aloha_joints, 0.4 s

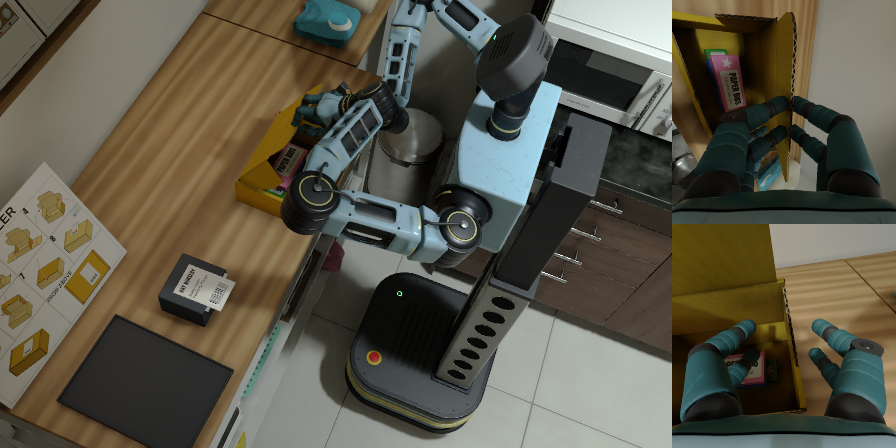R joints 105 27 -131 131 -162 89 43, 489 -110 149, 90 -7 -44, -12 -99 -7, 57, tips 18 -37 131, 19 37 131, -19 37 131, -19 -37 131. L joints 104 23 -95 124 -126 93 101, 468 12 260, 74 0 -67, 67 -1 74, 0, tips 18 12 129, 19 -3 129, -19 -3 128, -19 11 130. Torso joints 738. Base. Camera 103 979 1520, 13 -51 -85, -92 -38 8
[1.814, 0.397, -1.653, 2.165, -2.201, 1.621, 1.768, 0.00, 0.018, 0.012, 0.129, 0.019, -0.003, 0.129, -0.019, -0.003, 0.128, -0.019, 0.011, 0.130, 1.836, 0.465, -2.292, 2.293, -2.822, 1.558, 0.753, 0.51, 0.018, -0.037, 0.131, 0.019, 0.037, 0.131, -0.019, 0.037, 0.131, -0.019, -0.037, 0.131, 0.738, 0.000, 0.000, 0.000]

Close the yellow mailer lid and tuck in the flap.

[1.814, 0.397, -1.653, 2.165, -2.202, 1.621, 1.768, 0.00, 0.018, 0.003, 0.126, 0.019, 0.011, 0.121, -0.019, 0.007, 0.122, -0.019, -0.003, 0.123, 2.105, 0.704, -2.160, 2.368, -2.161, 1.210, 0.251, 0.52, 0.018, -0.037, 0.131, 0.019, 0.037, 0.131, -0.019, 0.038, 0.131, -0.019, -0.037, 0.131, 0.738, 0.000, 0.000, 0.000]
